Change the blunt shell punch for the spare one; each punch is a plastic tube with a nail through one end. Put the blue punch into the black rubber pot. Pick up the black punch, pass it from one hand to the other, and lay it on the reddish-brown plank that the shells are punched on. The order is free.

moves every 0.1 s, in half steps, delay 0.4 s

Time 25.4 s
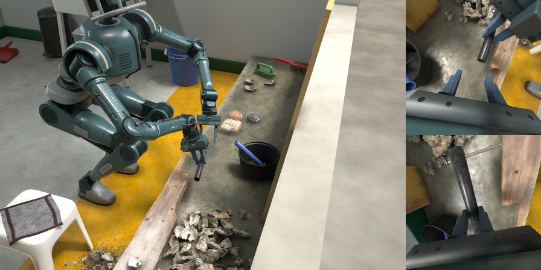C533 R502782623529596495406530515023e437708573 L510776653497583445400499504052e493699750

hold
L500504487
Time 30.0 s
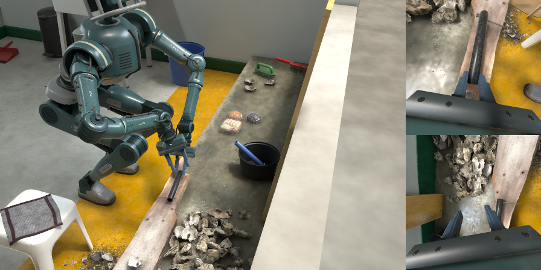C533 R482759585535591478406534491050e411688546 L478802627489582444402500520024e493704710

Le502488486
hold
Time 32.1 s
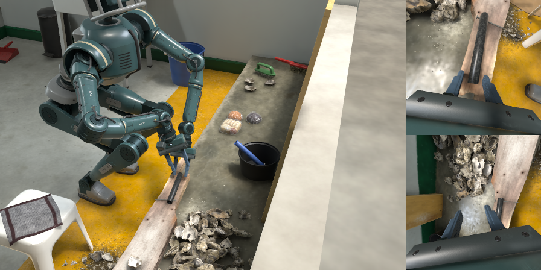C533 R482759585535591478406534491050e411688546 L479803627488582444402500520043e494698702

L558442528
L542458520
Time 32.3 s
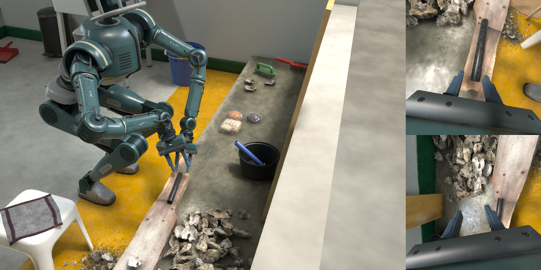C533 R482759585535591478406534491050e411688546 L480798628488582444402500520043e498692704

L528472513
L513488507
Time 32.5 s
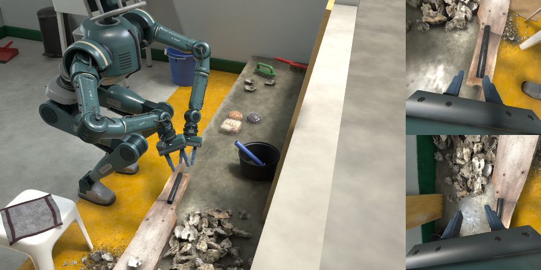C533 R482759585535591478406534491050e411688546 L487788632488582444402500520043e501682707

hold
hold
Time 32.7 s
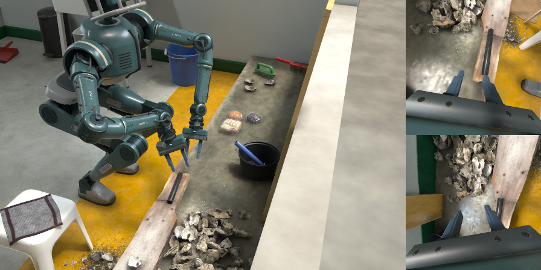C533 R482759585535591478406534491050e411688546 L492783634488582444402500520043e503674708

hold
hold
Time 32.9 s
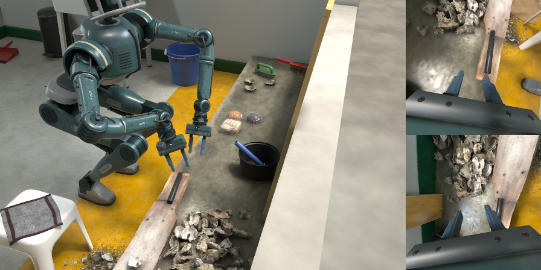C533 R482759585535591478406534491050e411688546 L496778636488582444402500521043e504670708

hold
hold
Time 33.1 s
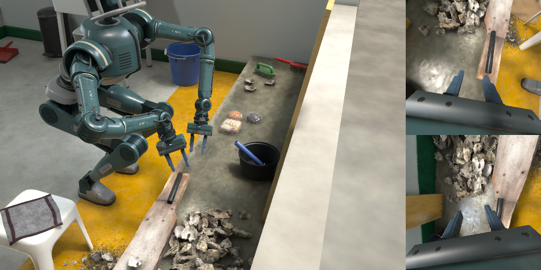C533 R482759585535591478406534491050e411688546 L497778636488582444402500521043e504670708

hold
hold
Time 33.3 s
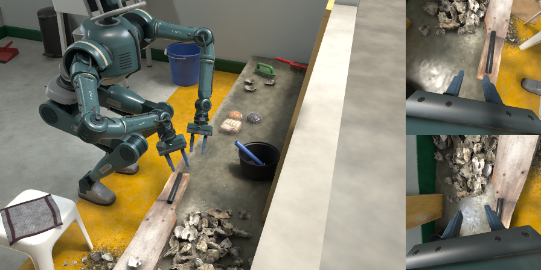C533 R482759585535591478406534491050e411688546 L497778636488582444402500521043e504670708

hold
hold
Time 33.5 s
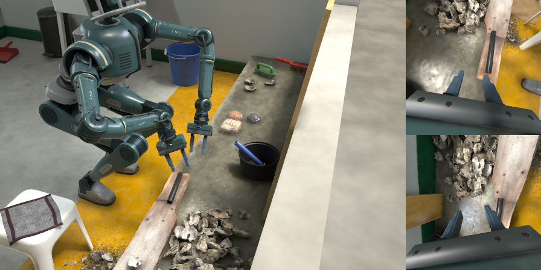C533 R482759585535591478406534491050e411688546 L497778636488582444402500521043e504670708

hold
hold
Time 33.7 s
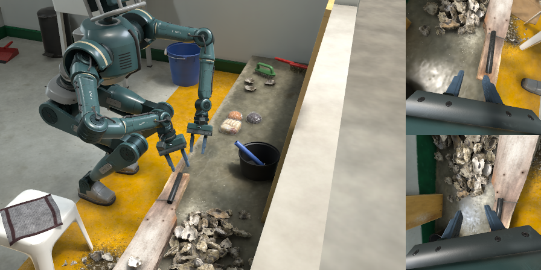C533 R482759585535591478406534491050e411688546 L497778636488582444402500521043e504670708

done
